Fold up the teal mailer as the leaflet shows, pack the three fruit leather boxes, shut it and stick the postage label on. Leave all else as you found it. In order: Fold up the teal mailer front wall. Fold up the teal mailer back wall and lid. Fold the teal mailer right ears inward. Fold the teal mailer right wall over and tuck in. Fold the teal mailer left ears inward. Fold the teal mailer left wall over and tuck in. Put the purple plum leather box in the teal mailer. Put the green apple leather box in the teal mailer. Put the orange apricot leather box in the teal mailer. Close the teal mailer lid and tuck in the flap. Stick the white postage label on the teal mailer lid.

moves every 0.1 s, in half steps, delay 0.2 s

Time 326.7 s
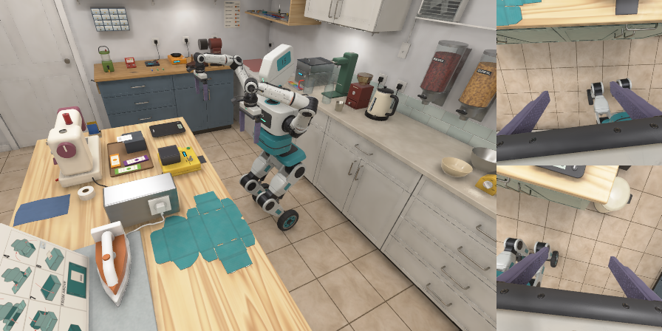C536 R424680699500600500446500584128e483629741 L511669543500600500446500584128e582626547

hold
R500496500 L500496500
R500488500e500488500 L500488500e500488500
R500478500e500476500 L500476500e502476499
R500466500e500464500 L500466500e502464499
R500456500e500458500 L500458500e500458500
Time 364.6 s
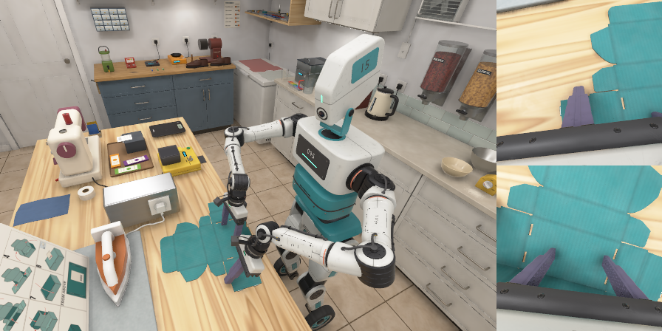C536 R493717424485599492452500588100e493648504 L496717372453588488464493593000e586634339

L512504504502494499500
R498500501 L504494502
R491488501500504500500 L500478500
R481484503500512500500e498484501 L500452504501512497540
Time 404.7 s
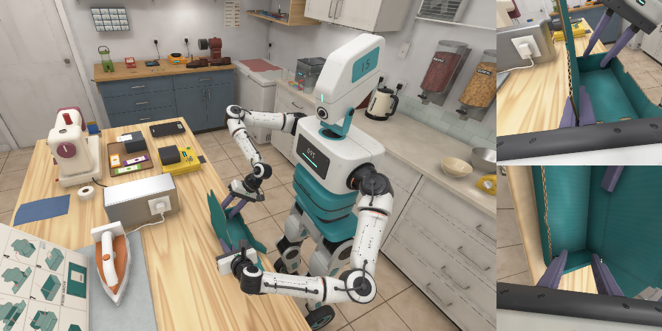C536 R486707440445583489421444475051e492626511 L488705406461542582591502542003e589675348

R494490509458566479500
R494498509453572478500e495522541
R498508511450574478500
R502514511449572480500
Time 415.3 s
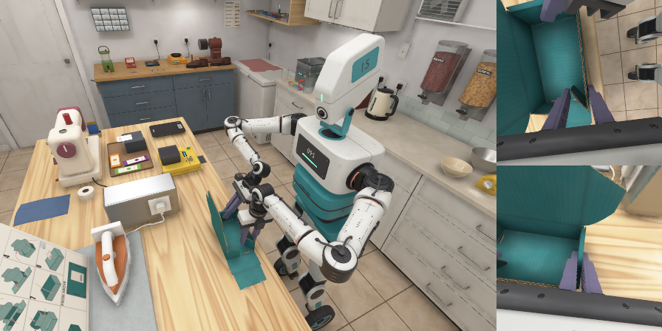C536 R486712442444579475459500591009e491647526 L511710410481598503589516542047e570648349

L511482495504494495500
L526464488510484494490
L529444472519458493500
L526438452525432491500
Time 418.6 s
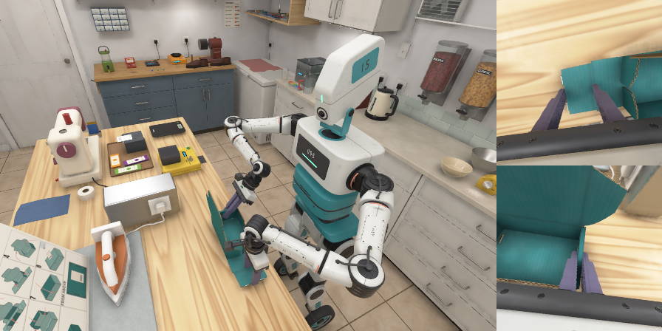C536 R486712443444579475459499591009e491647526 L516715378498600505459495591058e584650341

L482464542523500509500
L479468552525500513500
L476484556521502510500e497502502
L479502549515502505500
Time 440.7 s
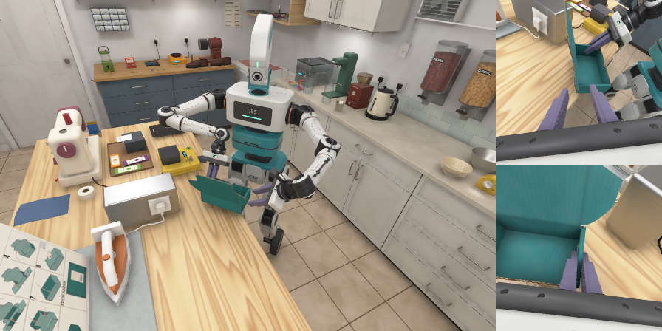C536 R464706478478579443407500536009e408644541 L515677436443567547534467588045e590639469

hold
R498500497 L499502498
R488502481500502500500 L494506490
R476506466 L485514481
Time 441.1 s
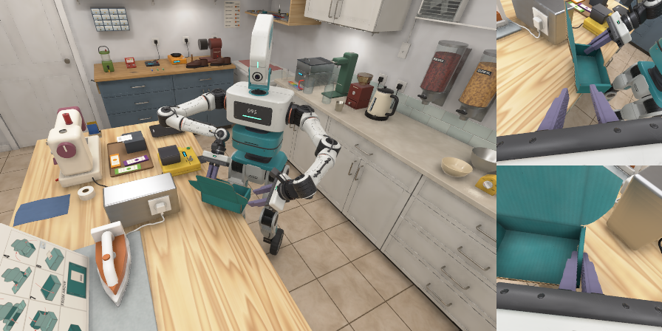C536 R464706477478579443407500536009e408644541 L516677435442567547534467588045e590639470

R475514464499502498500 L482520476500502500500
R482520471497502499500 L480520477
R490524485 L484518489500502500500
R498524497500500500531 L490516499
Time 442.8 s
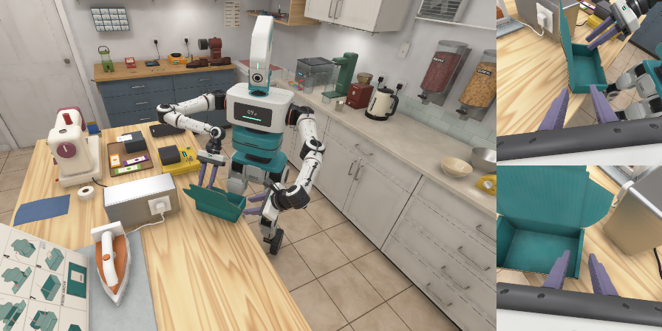C536 R460700474480584449407499536040e407639542 L511683431443567548535467587045e574641469

R459414558531422523500
R448422564532420524500e472458563
R437432572530420524500e474468567
R423448580528422525500e474484574
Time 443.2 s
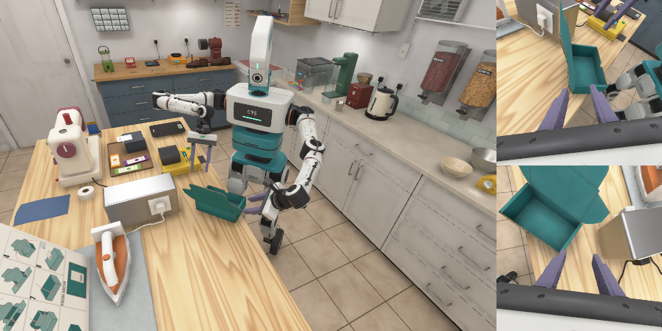C536 R453681486491591460403484485055e399628556 L510682431443567548536467588045e574641469

R414466584525428524500e476500577
R406482584520436523500e479510585
R402496584515442524500e481518596
R400502585515444524500
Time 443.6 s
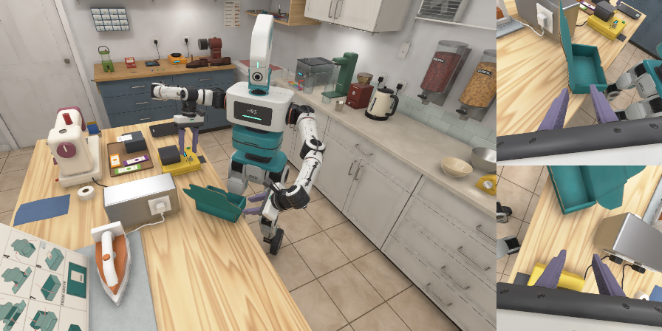C536 R437669502493596475432477431055e393624572 L511683431443567548536467588045e574640469

R401502583515446524500
R399506579516448521500
R397510576515448519500
R394518568513450513500
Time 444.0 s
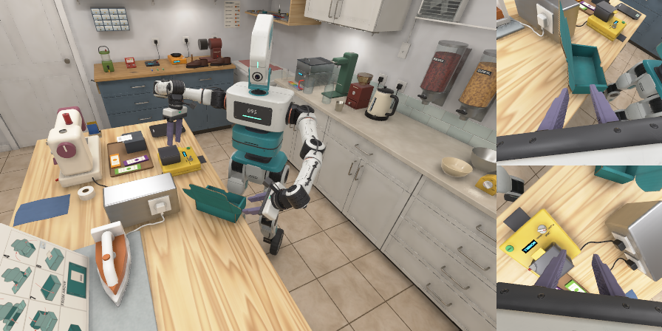C536 R416668520486597480471477407055e390629594 L511682431443567548536467588045e574640469

R393526559514452507500
R392534546516456502500
R391542534515460497500
R391548527515462493500
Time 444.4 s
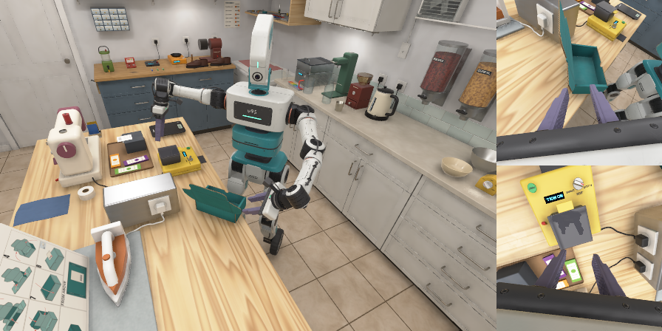C536 R393672535484597484510486402055e392636614 L511682431443567548536467588045e574640469

R394552523515464490500
R394552520516466492500
R400548519515468493500
R426536514510476494500
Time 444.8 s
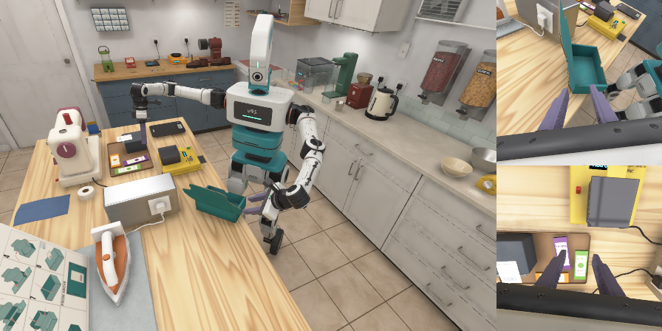C536 R370682542494599492538495408055e393637616 L511682431443567548535467588045e575640469

R452524510508486497500
R476512503503492501500
hold
hold
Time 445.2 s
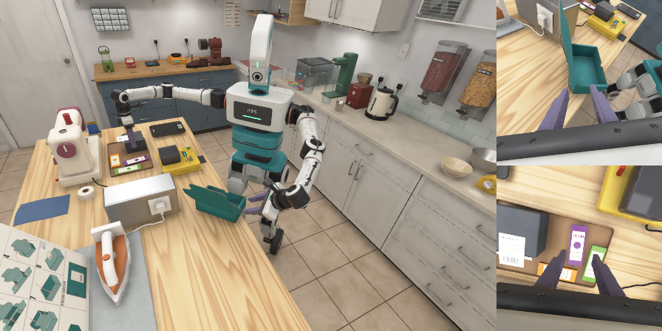C536 R353690545501600500554499416055e391637609 L510682430443567548535467588045e575640469

R499498498501502502500
hold
hold
R500500500
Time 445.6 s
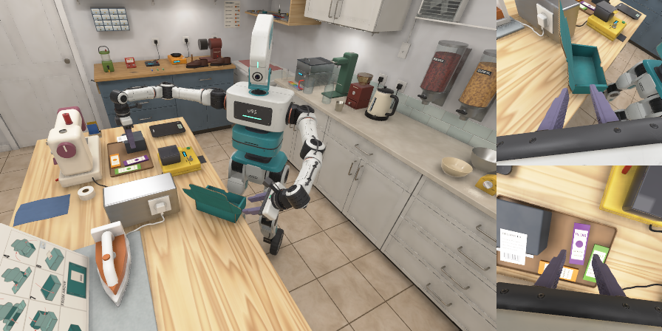C536 R352690545500600500555500417055e391637608 L511682431443567548536467588045e574640469

hold
R500510500 L494506502
R500524500 L483518506
R498546501 L473530510499498498500
R497568499 L467538512499496498500
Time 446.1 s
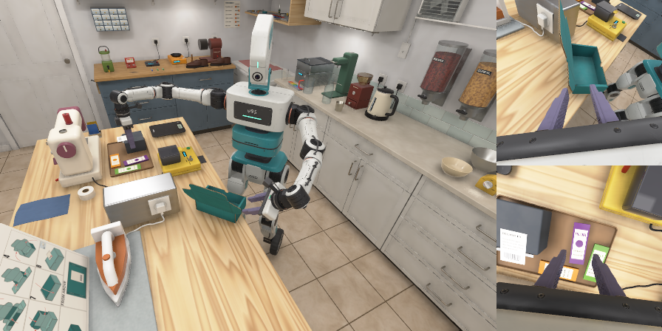C536 R352691545500600500555500417055e391637608 L510683431443567548535467588045e574640469

R497578499 L467538512499496498500
R497576499 L469532511500496500500
R499562498 L478522507
R500544500 L492510503
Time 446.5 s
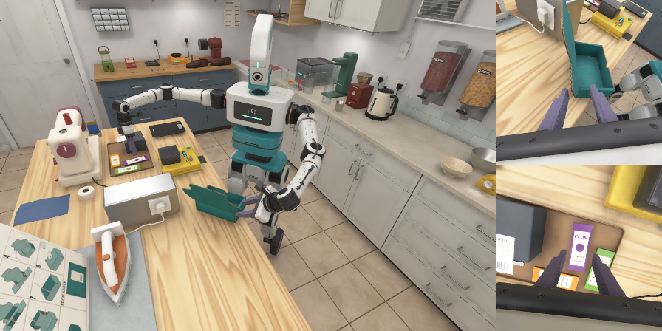C536 R352704545500600501555500417055e391639609 L504690433443568547533467588045e576644469

R500532500e500496500 Le502502499
R500528500
R500518500 L500500500
R501510502
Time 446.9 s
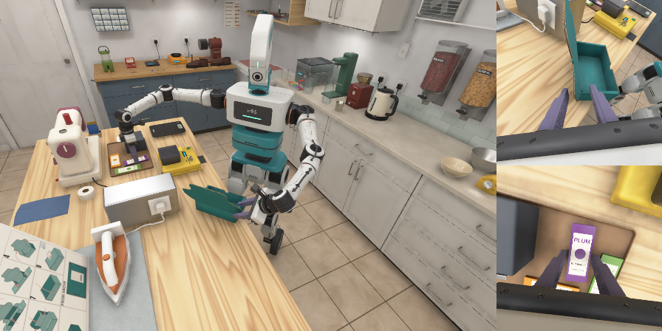C536 R352716545500600501555500417055e391640608 L501693434442567546533467589045e575646469

hold
hold
R500502500500500500460 L500500500499500498460
R500502500500500500460 L500500500499500498460
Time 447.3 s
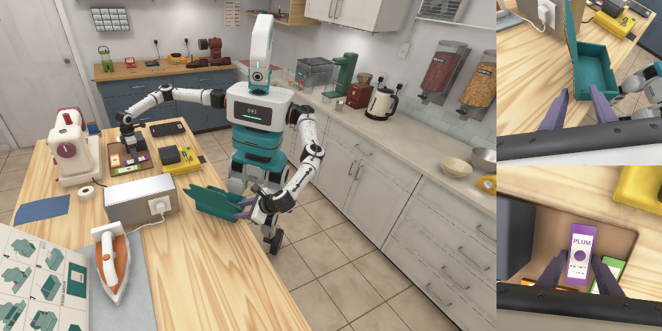C536 R352718545500600500555500416055e391640608 L501693434442567546533467589045e575646469

R500502500500500500460 L500500500500500500460
hold
L498500501500500500474
R498504501500500500490
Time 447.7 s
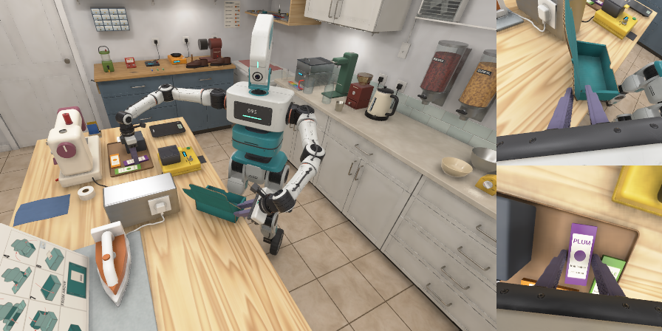C536 R352718545500600500555500417048e391640608 L501693434443568546532467589015e576646469

R498504501500500500490
R498504501500500500490
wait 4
R500482500
R500458500
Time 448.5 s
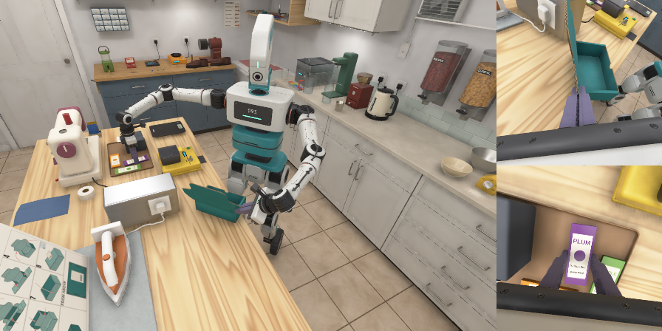C536 R352718545500600500555500417047e391640608 L501693434442568546532468589002e576646469

R500422500
R502394499
R511382498498502501500
R527386494497508502500
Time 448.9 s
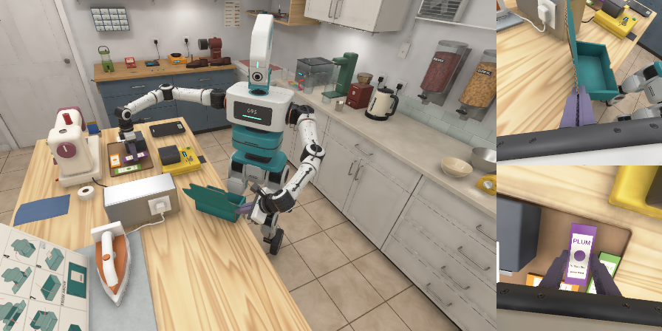C536 R352708545500600500555500416047e391639609 L501693434442568546532467589002e576646469

R563406488491524508500
R600430481487538513500
R621450474483542514500
R630464466481542512500
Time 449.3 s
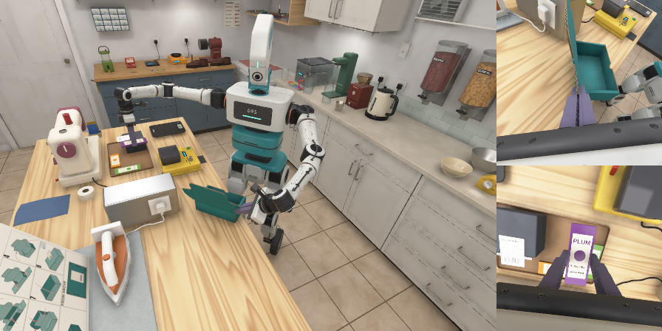C536 R359685544496600496548498412047e392637613 L501693434442568546532467589002e576646469

R629472453483540506500
R626476438486536500500
R621480422487530494500e481476419
R617484413488526489500e484464401
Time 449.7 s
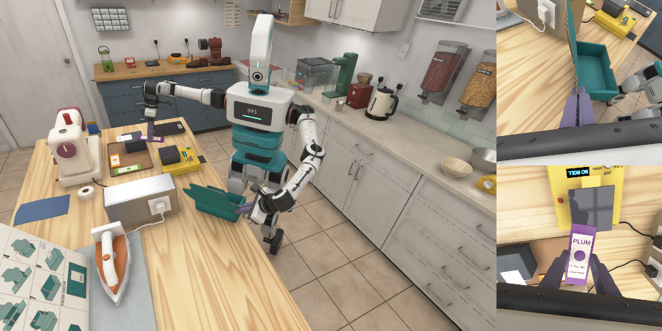C536 R386675536482597486519489402047e393637616 L501693434442568546532468589002e576646469

R613486406489522486500e491464389
R610488401490520485500
R609490399490518485500
R610496401491518487500
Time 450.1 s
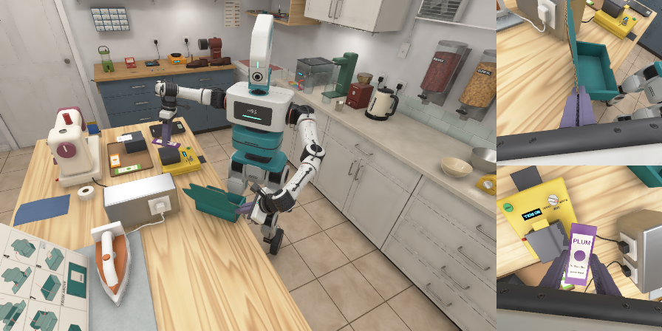C536 R411671518484597481498480402047e390630595 L501693434442568546532467589002e576646469

R610504405492516488500e531478382
R612512411494516490500e542480388
R612522419495516492500e550488392
R612532426497514492500e557496397
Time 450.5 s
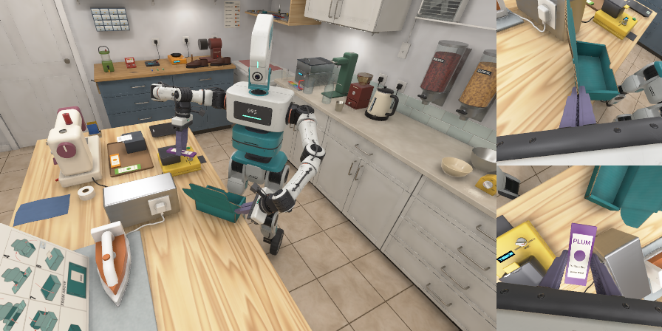C536 R435670497490597477482476405047e394624568 L501693434442568546532467589002e576646469

R610542434501512494500
R609548440502510496500
R605556442503510498500
R596560443505510497500
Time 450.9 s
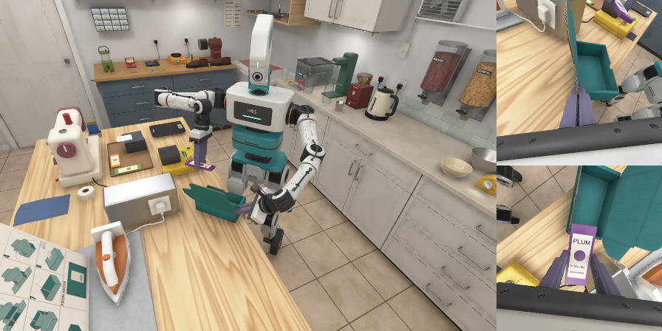C536 R459676482492597478470476407047e407623544 L501693434442568546532467589002e576646469

R570564446507506496500
R542570451507502496500e551534460
R522574460506500494500e533532477
R510576467507500496500 Le503494501
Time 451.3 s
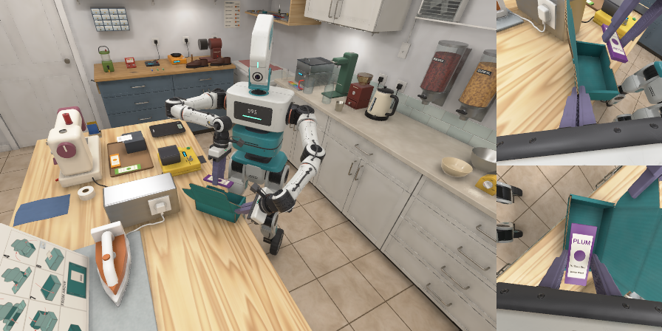C536 R479689469492598484464482409047e425628527 L501693434442568546532467589002e576646469

R502576477508500495500
R499570487508500495500
R497560495508500497500
R498546497506500498500
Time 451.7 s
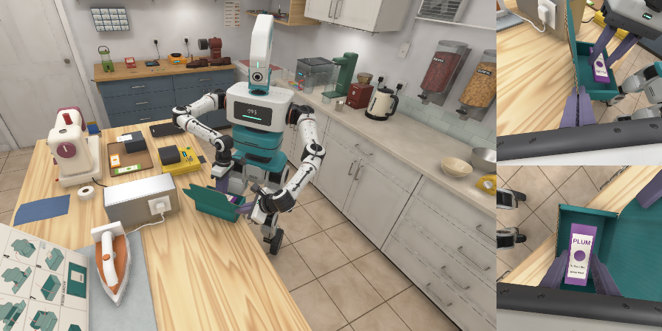C536 R482705462496599490463489408047e432636522 L501693434442568546532467589002e576645469

R499536498507500496500
R500528500507500496500
R500514500
R500504500
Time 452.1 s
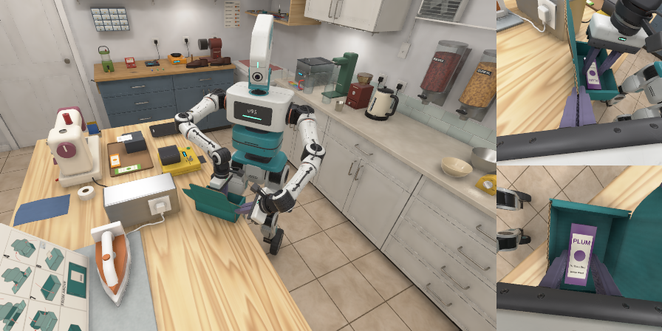C536 R481716462498600496463496407047e434642521 L501693434442568546532467589002e576645469

hold
hold
R499502498500500500510
R499502498500500500507
hold
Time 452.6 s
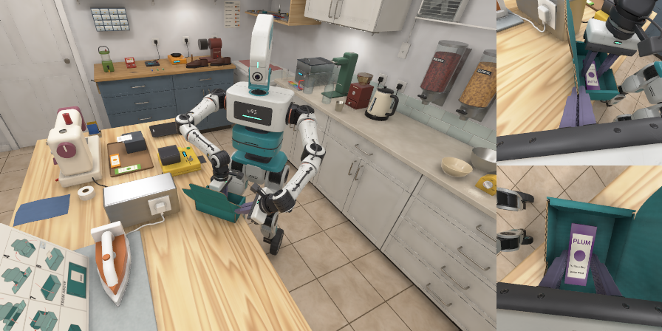C536 R481718462499600498463497407047e435644521 L501693434442568546532467589002e576645469

hold
R499490503498500501500
R500470504497500502500
R500438504492500503500
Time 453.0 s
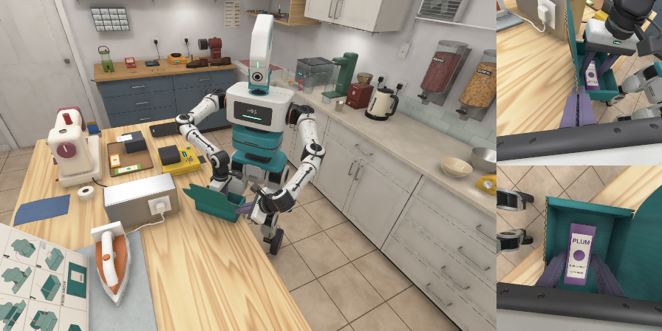C536 R481718461499600498463498407054e435644521 L501693434442568546532467589002e576645469

R501406509489500505500
R490394525485500507500e465438520
R474398548483500506500e442434540
R448410560484498505500
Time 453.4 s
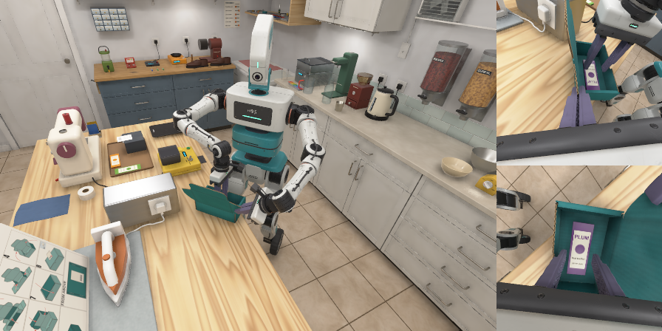C536 R481705463497600492463491408054e432637522 L501693434442568546532467589002e576645469

R421422562489494505500
R401430561493490504500
R390440561495488503500
R384450560498488501500
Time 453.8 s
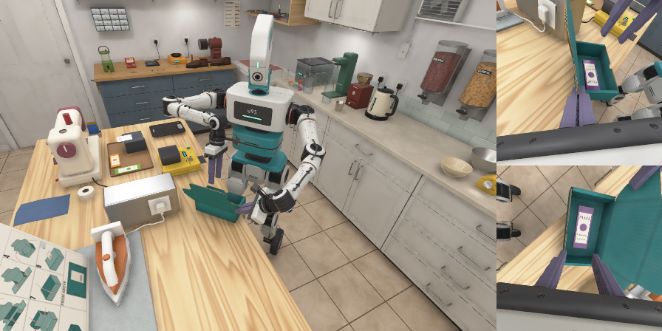C536 R471685474493597479465478409054e416625534 L501693434442568546532467589002e576645469

R379460559501486502500e431498611
R376476556504482502500
R380490553506480501500
R384504548508478502500
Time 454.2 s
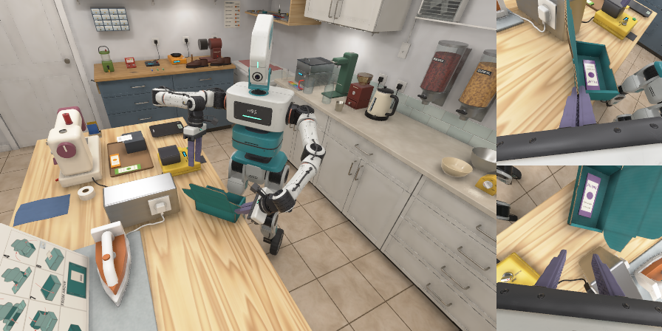C536 R446673487494597475475474407054e399624557 L501693434442568546532467589002e576645469

R386514545508478502500
R387524542509476503500
R386526540511474502500e490516559
R386528540511476502500e494510554
